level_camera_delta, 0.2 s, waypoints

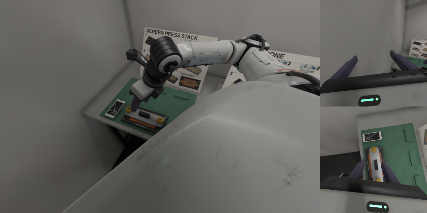R -86 370 299, -38 91 17, 60 10 79, 60. L -480 79 -120, -31 11 94, 95 0 31, 128. Base. Head -42 52. Camera 505, 0 79 61, 100 0 0

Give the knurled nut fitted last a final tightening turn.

R515490492513473501500 L500500500500500500500 B500500500 E500500
